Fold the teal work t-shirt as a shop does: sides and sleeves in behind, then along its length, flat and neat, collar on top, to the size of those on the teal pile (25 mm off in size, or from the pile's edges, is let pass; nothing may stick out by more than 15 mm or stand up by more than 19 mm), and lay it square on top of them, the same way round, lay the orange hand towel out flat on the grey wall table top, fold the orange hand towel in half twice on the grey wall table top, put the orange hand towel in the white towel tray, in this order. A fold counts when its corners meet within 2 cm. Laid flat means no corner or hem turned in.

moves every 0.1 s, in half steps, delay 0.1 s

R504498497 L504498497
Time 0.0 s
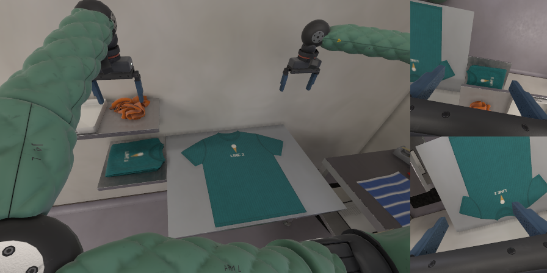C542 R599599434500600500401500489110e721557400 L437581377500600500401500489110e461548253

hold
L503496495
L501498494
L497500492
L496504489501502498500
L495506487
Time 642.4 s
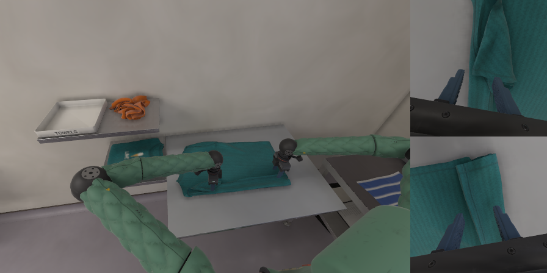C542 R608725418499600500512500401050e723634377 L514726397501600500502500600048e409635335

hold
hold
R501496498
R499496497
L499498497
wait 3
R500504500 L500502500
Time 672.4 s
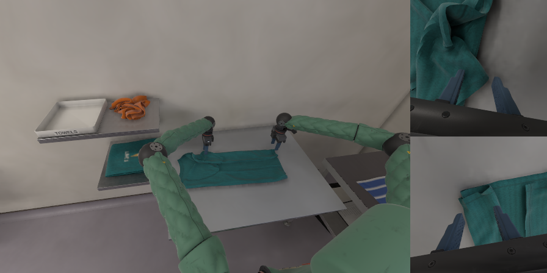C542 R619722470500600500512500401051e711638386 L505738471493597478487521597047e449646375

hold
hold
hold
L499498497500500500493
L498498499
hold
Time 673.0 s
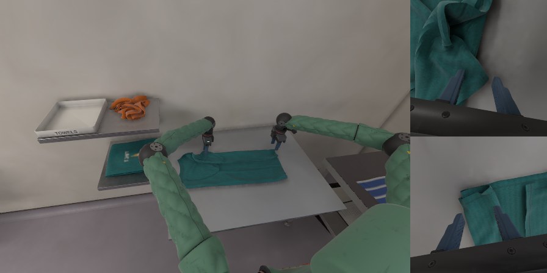C542 R619722470500600500512500401051e711638386 L505738471493597478487521597040e449646375

hold
L499498497500500500494
hold
L498498499500500500494
hold
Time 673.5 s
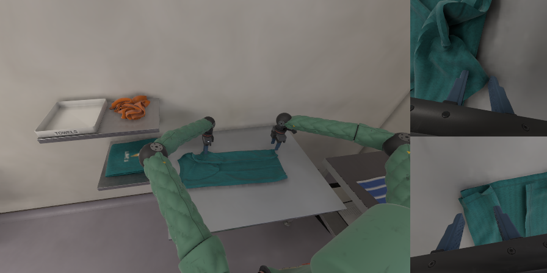C542 R619722470500600500512500401051e711638386 L505738471493597478487521597028e450646376

L500498500
hold
hold
L499496497500500500494
hold
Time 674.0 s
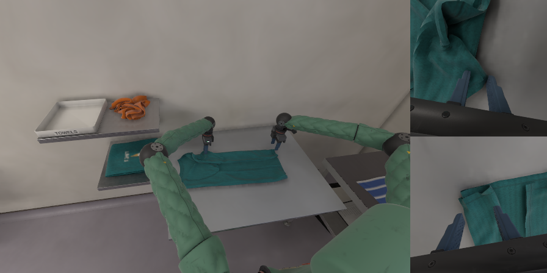C542 R619722470500600500512500401051e711638386 L505739471493597478487521597022e450646376

L498498499
hold
hold
L499496497502500501495
hold
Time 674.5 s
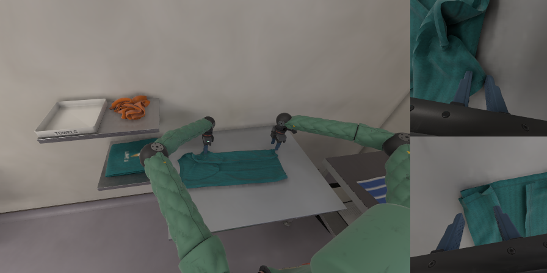C542 R619722470500600500512500401051e711638386 L505739472493597478487521597017e450646376

L498498499
hold
hold
hold
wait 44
L499496497501500498494
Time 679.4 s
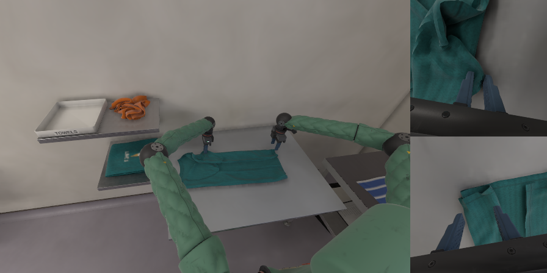C542 R619722470500600500512500401051e711638386 L505739472492597478487520597018e450646376

hold
L498498499
hold
hold
L499498497500500500496
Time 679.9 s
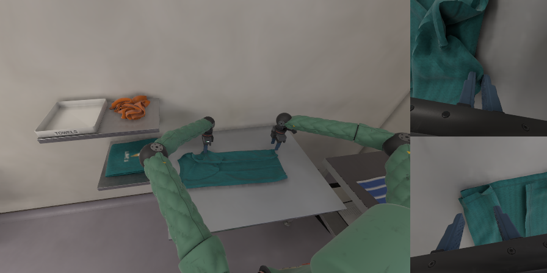C542 R619722470500600500512500401051e711638386 L505739472493597479487520597012e450647376

hold
hold
hold
L500496500500500500495
L501498498
L500498496
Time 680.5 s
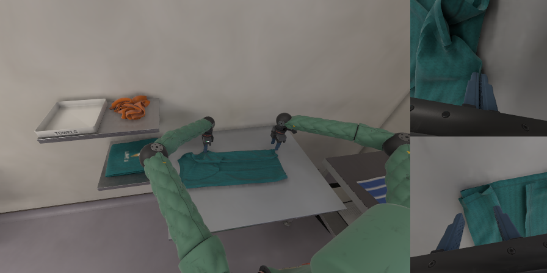C542 R619722470500600500512500401051e711638386 L505739472493597478487521597002e450647376

hold
hold
hold
L498488495
L500480491502500501500
L497470488e504490500
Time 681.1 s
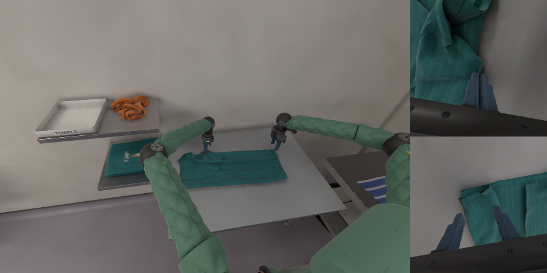C542 R619722470500600500512500401051e711638386 L505738471493597479487520597002e449646375

L497462483504500500500
L496452476505500498500
L496448467505500498500
L495446464505500498500
L495450460504500500500e480480482
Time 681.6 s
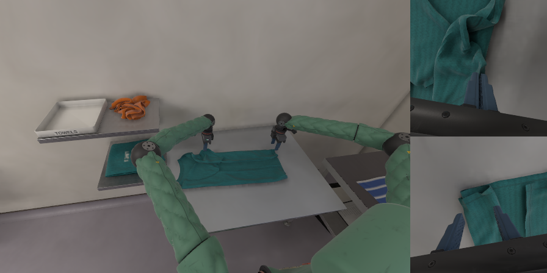C542 R619722470500600500512500401051e711638386 L504727466494598483487516598002e441638369

L495450455504500497500e480478482
L496454452
L495458449502500496500
L497462445500500496500
L495464445
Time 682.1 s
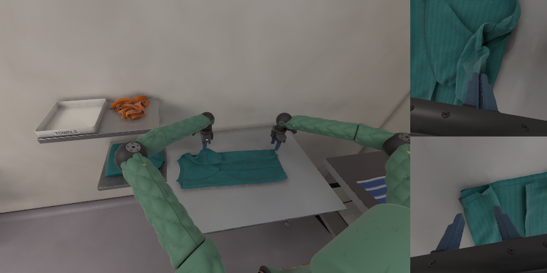C542 R619722470500600500512500401051e711638386 L503716454495599486488513598002e431632359

L497468441500500496500e476490475
L498476439500500496500
L496484438500500496500
L496500438497500496500
L497514441495500496500
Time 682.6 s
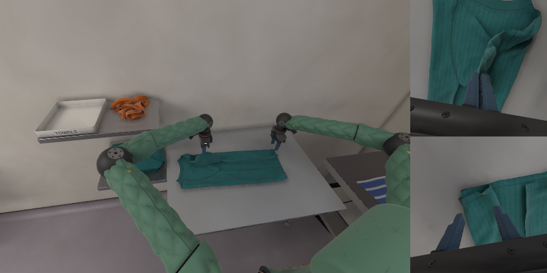C542 R619722470500600500512500401051e711638387 L502710439499599486488514598002e421630349

L499526442495500496500e481520484
L501534445495500496500e484524488
L502538450495500496500e491524496
L503542455495500497500e494524499
L502540463
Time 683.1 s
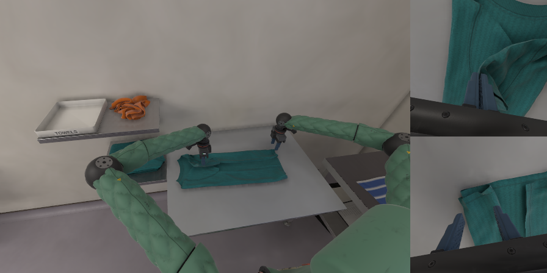C542 R618722470500600500512500401051e711638387 L501719425503598482489518598002e416634344

L502536472496500498500
L502526481
L503518488497500501500
L503508495
hold
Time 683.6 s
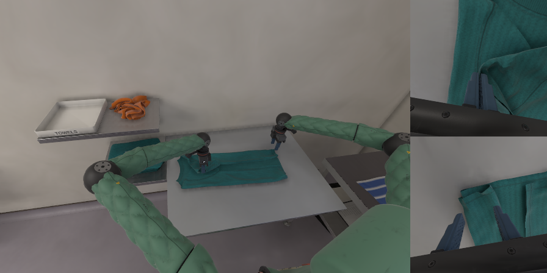C542 R618722470500600500512500401051e711638387 L502727420503598480489521597002e415638343

hold
R501496498
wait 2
L502500496500498500500
L505504494498496499500
L509508491499492497500
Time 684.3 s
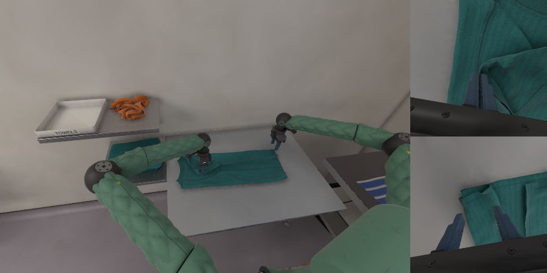C542 R618722470500600500512500401051e711638387 L502728419503598479488521597002e415638343

L511510490499490497500
L512514488497488496500
L515518487496486498500e510514516
L512516488496486498500e512512517
L511512490497488496500e509510513
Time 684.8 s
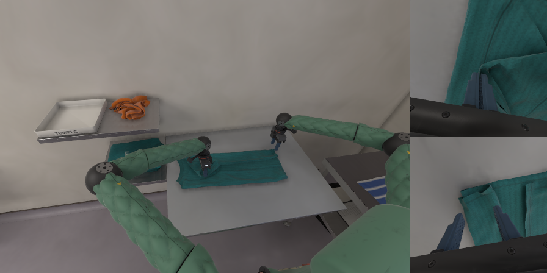C542 R618722470500600500512500401051e711638387 L505732417508597477478524595002e415640344

L509510491499492497500e505514509
L506506492498494499500e509510513
Le509510513
hold
hold
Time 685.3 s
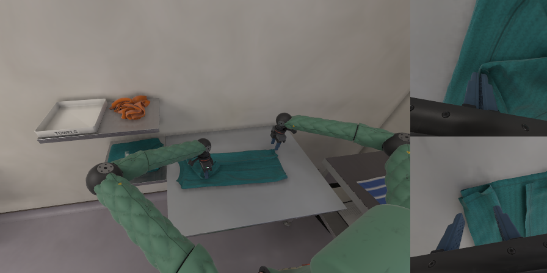C542 R618722470500600500512500401051e711638387 L506734416510597477473525593002e414641344

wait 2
L501498498500500500510
L502498496500500500504
L502498496500500500506
L502498496
L502498496502500501512
L504498495
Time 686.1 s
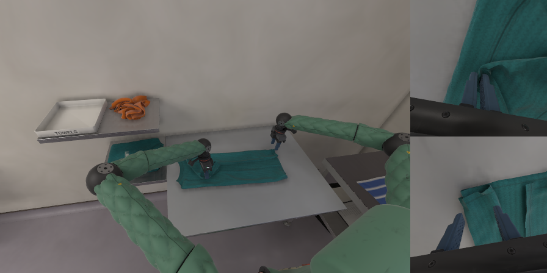C542 R618722470500600500512500401051e711638387 L507735415510597477473525593015e414641344

L504498495500500500506
hold
L502500496
hold
hold
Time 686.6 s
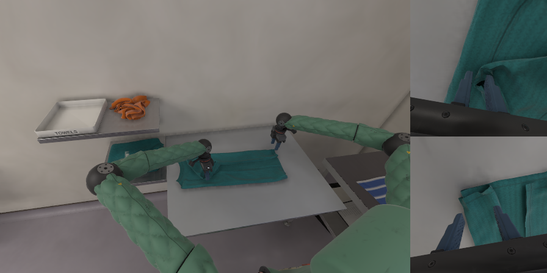C542 R618722470500600500512500401051e711638387 L507735415510597477473525593021e414642344

hold
R501496498502496501500 L506496487500500500503
R501498498502490501500 L512496479500500500506
R501498498500484500500 L520494472
R501496498500478500500 L523492471500500500508
R501496498500472500500 L518490475502498501500
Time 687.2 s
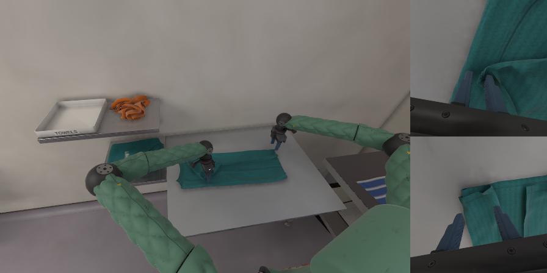C542 R618722470500600500520500402051e711639387 L510735411510597477474525593021e414641343

R501498498501466503500 L514488484503496504511e510490511
R503498499501464503500 L509482491505496504500
R504496500501464503500 L507476494506496505500
R506494501501466503500 L504472495506494505500
R506494501501466503500 L504466497504494506505
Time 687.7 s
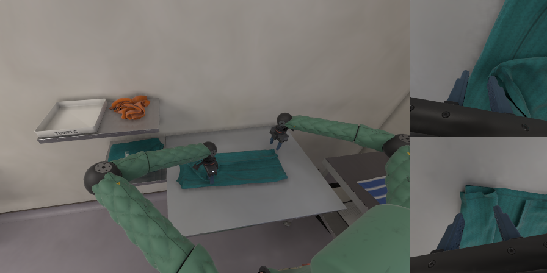C542 R619722470498600500549501413051e713640386 L513731408508598481470521593032e414638342

R506494501501464503500 L504462497504496506500
R507494503500464504500e489508508 L505460498506496507500
R508494502500466504500 L505460498506494505500
R506492501501464503500 L505460498506494505504
R504494500503464504500 L506464501506490507500e515476511
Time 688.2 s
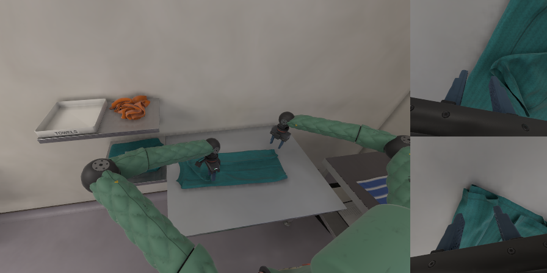C542 R621721471495600499575503433051e714641385 L514722408503599486464514592042e414632342

R504494502503464504503 L507464508505484509500e522474519
R506496501503466504500 L509464513506480510500
R504496502503466504505 L512464517506480510503
R503496499504466506500 L513462519506482510500
R503496499504464506500 L516458523506482512500
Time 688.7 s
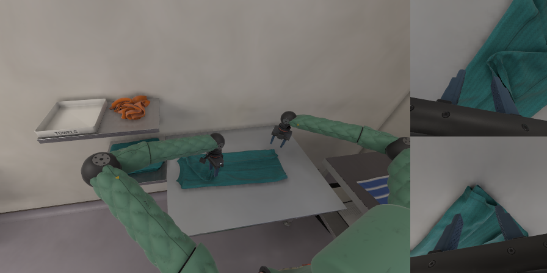C542 R622720472492600500592507461056e716643384 L516713411497600491449506586044e419625344

R504494500503464504500 L518456526506480512500
R504494502503464504503 L519454529506480510504e542468533
R504494502503466504500 L520456534508480511500
R504496500505466504500 L519454535508482511500
R504494500503470504500 L519458531506484510500
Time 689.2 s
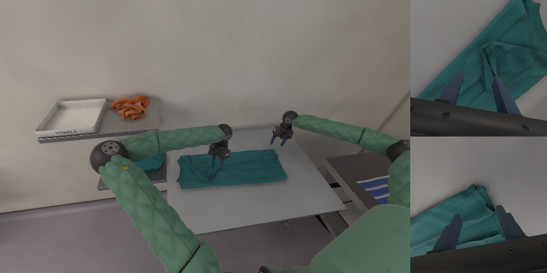C542 R622720473488599499599512493059e718645383 L521702419488599496435495576048e428615351

R503496499503476504500 L515464525506486507500
R501494498501480503500 L511472519505490504500
R499496497502486501500 L507480514503494504500
L502488505
R499496497500498500500 L500494500500498500500
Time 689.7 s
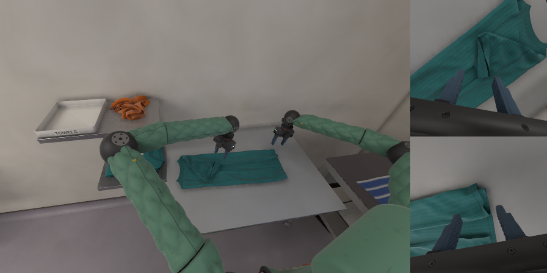C542 R623719473486599498598514511059e718647383 L524695425483599498428489569048e433611354

R499496497
hold
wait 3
R497496496
L497498496
hold
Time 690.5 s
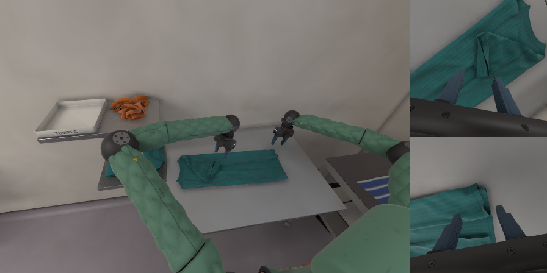C542 R623719473486599498598514512059e718647383 L525695425484599498428489568048e433612354

hold
hold
L493504506
L485512513503498499495e506512512
L477520520503496499500
L471524528503494499493
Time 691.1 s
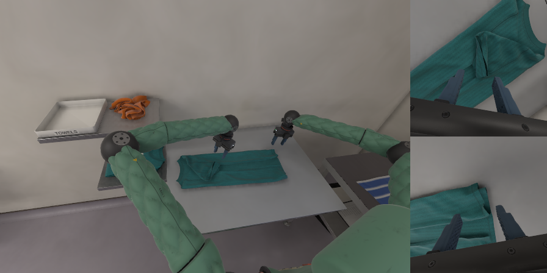C542 R623719473486599498598514512059e718646383 L523697427484599499427489568043e432613354

L463534536504492497500
L457542544506492496491
L456548546506490496500e500534513
L460550543505488498488e505536518
L468556536508486497500e501540516
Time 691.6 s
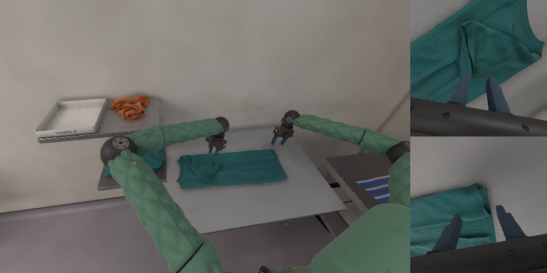C542 R623719473486599498598514512059e718647383 L513708439486599501422489561018e430620355

L475564526509486495496e499544515
Re483502512 L485570513508488497500
L496572503505490498500
L503566499504490497500
L504556497504492497500
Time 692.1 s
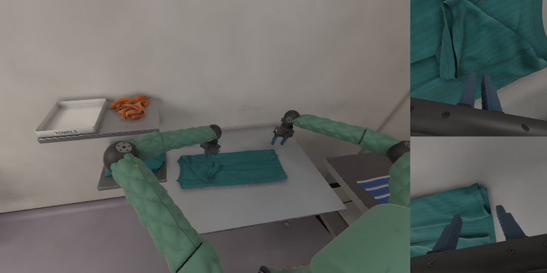C542 R623719473486599498598514512059e718646383 L509726444489599504415488551011e429629357

L502538496503494499500
L503528495503496499503
L502512496
hold
L501496498500498500495
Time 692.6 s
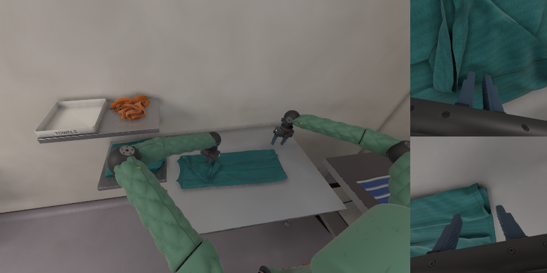C542 R623719473486599498598514512059e718646383 L509735443489599506413488548014e429633358

hold
L501498498500500500500
L499498497e514504513
hold
hold
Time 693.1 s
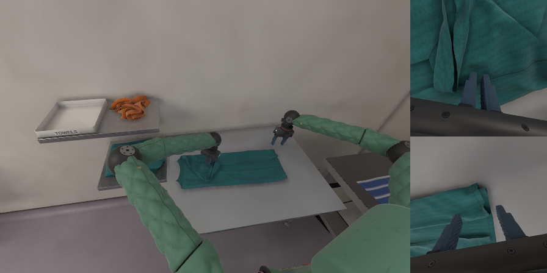C542 R623719473486599498598514512059e718646383 L509735443489599506413488547008e430632358

hold
L504496495
L511496492
L519498489
L525498485
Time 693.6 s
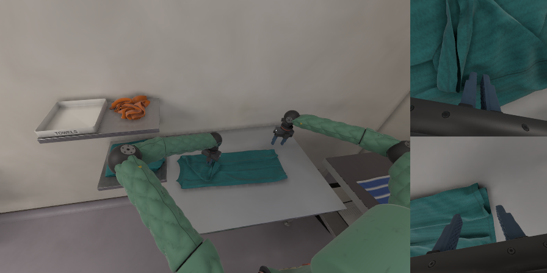C542 R623719473486599498598514512059e718646383 L512735442489599506413488547008e430632359

L534498480
L537496478
L540496477e526502524
L542498478
L542500476
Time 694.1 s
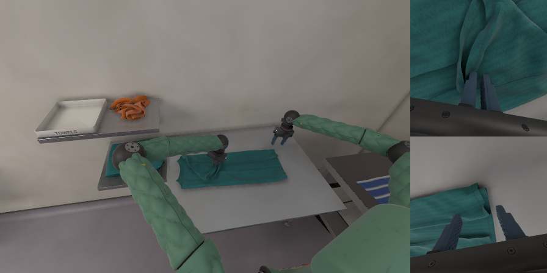C542 R623719473486599498598514512059e718646383 L521735437489599506413488547008e434631362

L540500477
L540500477
L540502477500500500497
L539502479e527502522
L538498480
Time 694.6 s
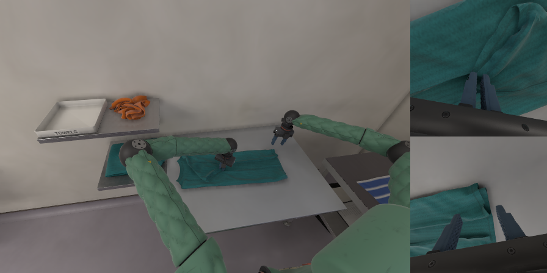C542 R623719473486599498598514512059e718646383 L532736432489599506413488547001e439631366

L535492481500500500508
L530488483
L519488489
L511488492
L504492495
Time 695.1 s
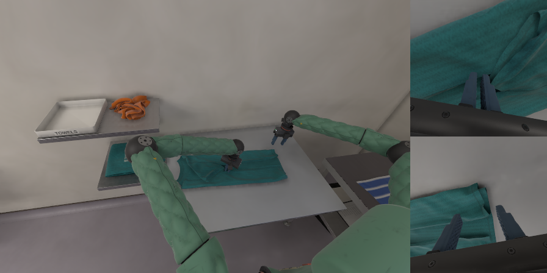C542 R623719473486599498598514512059e718646383 L539734428489599506413488547008e443629368

hold
hold
hold
L499482497501498498505
L503466495501496498508
L512450493501492498500e514480504
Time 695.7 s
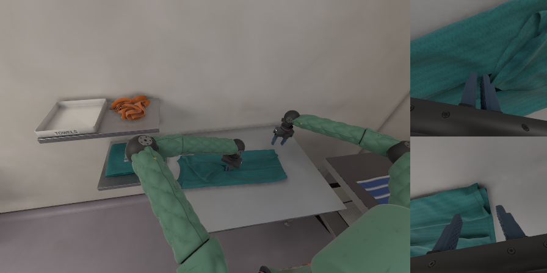C542 R623720473486599498598514512059e718646383 L540731428490599506412488546016e442628367

L526442492502490501507
L548436492503486499500
L569438490501484498508
L584452491501482498500e566484538
L591470490503482499507e577488543
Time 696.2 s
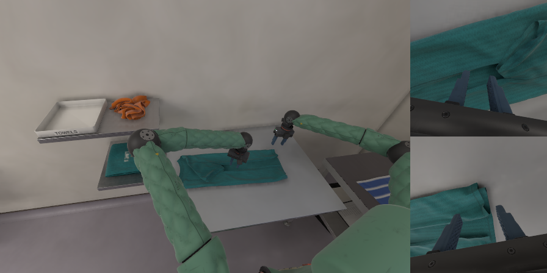C542 R623719473486599498598514512059e718646383 L552717427490599506407488536031e451620371

L599484492504478500500e586496547
L601492492505474498506e589504546
L601498492505476498500e588508544
L598500493504478497504e591510541
L600500494504480497500e594514540
